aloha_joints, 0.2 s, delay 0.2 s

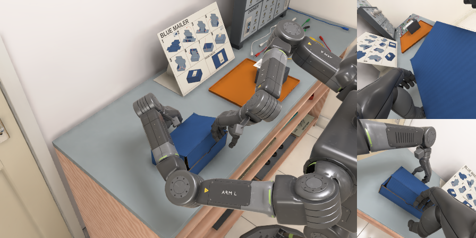R joints 112 3 -94 115 73 -94 113, 358 82 161, -4 1 -100, 100 -2 -4, 35, tips 15 21 124, 21 72 125, 4 72 125, -12 72 121, -27 75 109. L joints 72 21 -51 63 87 -83 -55, 581 90 66, 0 0 -100, -6 100 0, 59, tips 15 -10 124, 22 -84 126, 4 -84 125, -13 -85 122, -28 -87 109. Torso joints 250. Base. Camera 28 738 952, 45 -56 -69, -78 -63 0
[1.251, 0.371, -0.898, 1.093, 1.522, -1.449, -0.957, 0.62, 0.015, -0.010, 0.124, 0.022, -0.084, 0.126, 0.004, -0.084, 0.125, -0.013, -0.085, 0.122, -0.028, -0.087, 0.109, 1.960, 0.051, -1.633, 2.012, 1.270, -1.633, 1.979, 0.37, 0.015, 0.021, 0.124, 0.021, 0.072, 0.125, 0.004, 0.072, 0.125, -0.012, 0.072, 0.121, -0.027, 0.075, 0.109, 0.250, 0.000, 0.000, 0.000]

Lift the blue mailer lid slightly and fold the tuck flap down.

[1.252, 0.372, -0.897, 1.095, 1.522, -1.450, -0.957, 0.62, 0.016, -0.010, 0.124, 0.021, -0.084, 0.126, 0.004, -0.084, 0.125, -0.013, -0.085, 0.122, -0.027, -0.086, 0.109, 1.924, 0.081, -1.683, 1.888, 1.174, -1.567, 1.843, 0.37, 0.015, 0.021, 0.124, 0.021, 0.072, 0.125, 0.004, 0.072, 0.125, -0.012, 0.072, 0.122, -0.027, 0.075, 0.109, 0.250, 0.000, 0.000, 0.000]
